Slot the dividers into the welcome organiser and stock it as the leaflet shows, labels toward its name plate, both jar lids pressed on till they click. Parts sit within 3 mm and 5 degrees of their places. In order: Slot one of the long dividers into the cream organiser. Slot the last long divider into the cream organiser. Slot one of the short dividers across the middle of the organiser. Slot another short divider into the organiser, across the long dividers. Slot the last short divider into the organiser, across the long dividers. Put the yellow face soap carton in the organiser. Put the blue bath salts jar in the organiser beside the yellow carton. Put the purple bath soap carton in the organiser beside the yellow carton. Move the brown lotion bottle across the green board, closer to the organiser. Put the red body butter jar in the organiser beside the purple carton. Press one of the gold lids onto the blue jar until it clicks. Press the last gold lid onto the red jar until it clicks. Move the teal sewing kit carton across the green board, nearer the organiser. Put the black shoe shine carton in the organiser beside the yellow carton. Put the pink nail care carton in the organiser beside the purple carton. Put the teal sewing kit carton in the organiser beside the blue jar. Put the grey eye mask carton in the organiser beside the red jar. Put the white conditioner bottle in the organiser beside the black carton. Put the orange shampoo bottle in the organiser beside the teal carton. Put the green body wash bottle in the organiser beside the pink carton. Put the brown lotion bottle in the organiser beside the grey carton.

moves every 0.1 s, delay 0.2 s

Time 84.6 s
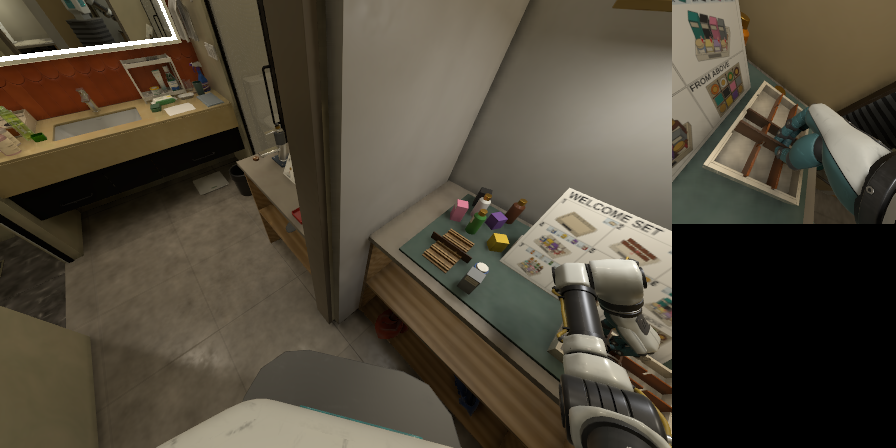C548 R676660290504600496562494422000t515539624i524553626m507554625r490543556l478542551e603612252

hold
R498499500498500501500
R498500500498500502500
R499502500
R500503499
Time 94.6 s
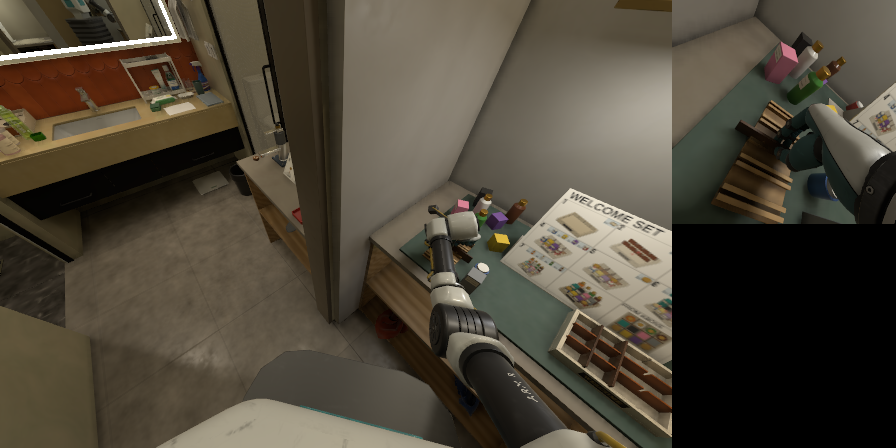C548 R610669373500600500577500563000t515538624i524552626m506553624r490541562l479539557e562615282

Rr500500497l500500498
R498497499l500500498
R499490500r500501497l500500498
R499482500
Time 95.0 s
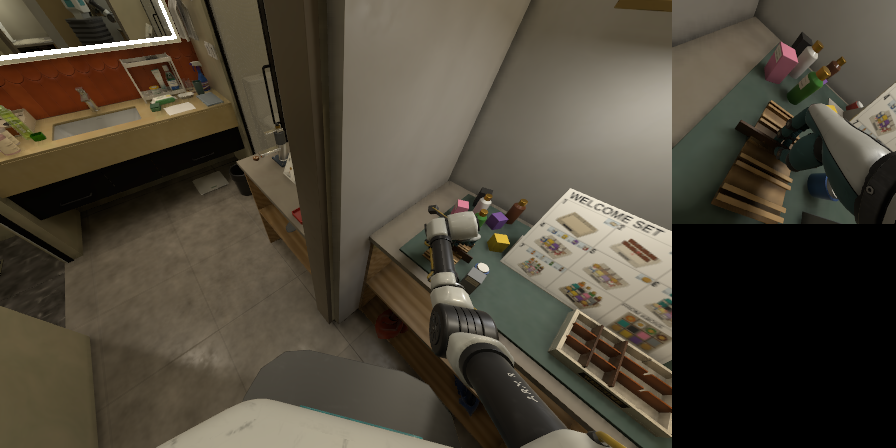C548 R609669373500600500577500563000t515538624i524552626m506553624r490541559l479540554e562615282

R500471499l500501499
R502464496500501500500
R512463485499504500500r499501499l500501499
R523468473498507500500
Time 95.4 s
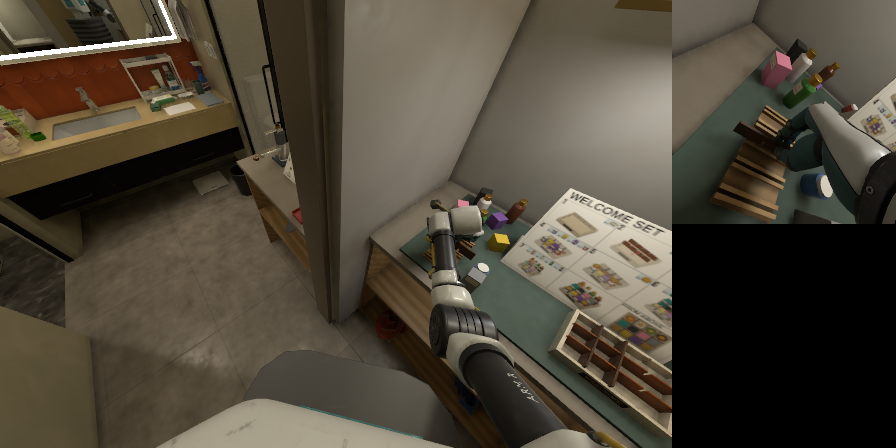C548 R610661373500600500577500563000t515538624i524552625m506553625r490541557l479540552e562615281

R532477464498510500500
R535484460498512500500
R536490457498515500500
R535493457499516499500
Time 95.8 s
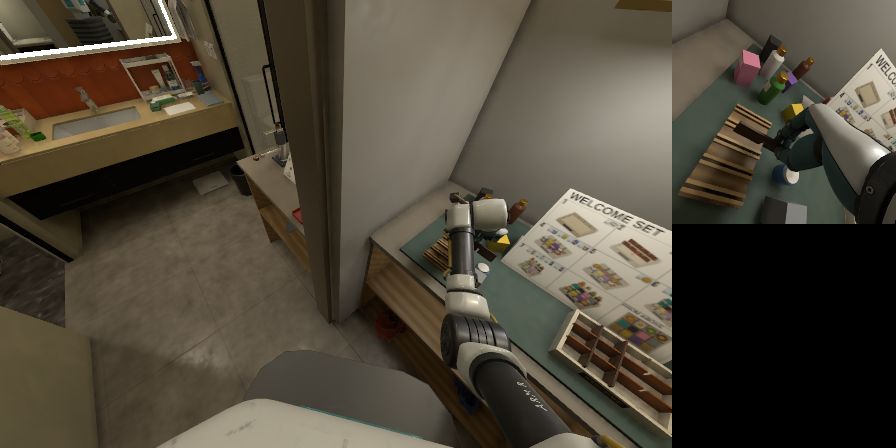C548 R620651362500600498584501555000t515538624i524552625m506553625r490542556l478541551e567618278

R533494458499517499500
R530495460499517499500
R525497466499516500500
R519498474500512500500
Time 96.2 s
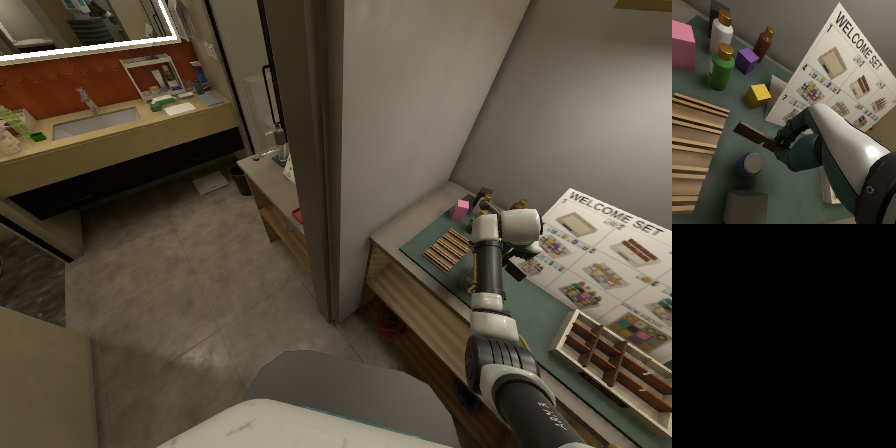C548 R633649346500600497594501535000t515538624i524552625m506553625r490542556l478541551e576621268

R510498486500507500500
hold
hold
hold
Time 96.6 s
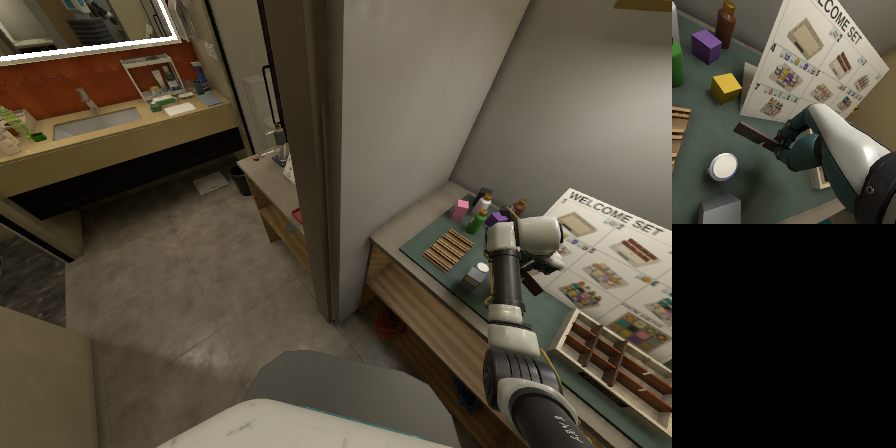C548 R640648337500600497598501521000t515538624i524552625m506553625r490542556l478541551e582621263

hold
R507498490500505500500
R515499479500511500500
R525499467501516500500
